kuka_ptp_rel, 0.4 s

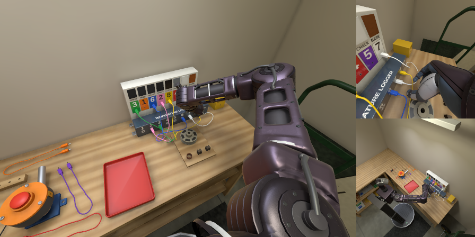R joints 98 64 -124 101 53 -78 168, 498 -396 152, 48 -2 -87, -31 -94 -15, 13, tips 13 22 104, 13 57 105, 6 36 63, -8 34 55, -18 33 50. Torso joints 761. Base. Head -37 46. Camera 115 -24 636, 55 -43 -71, -60 -80 1

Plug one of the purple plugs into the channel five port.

PTP_REL {A1 0.03, A2 -0.34, A3 0.12, A4 0.36, A5 0.02, A6 -0.60, A7 0.42}
GRIP(12.5)
SET_base({forward 2.2, left 12.6, turn_left -0.03})
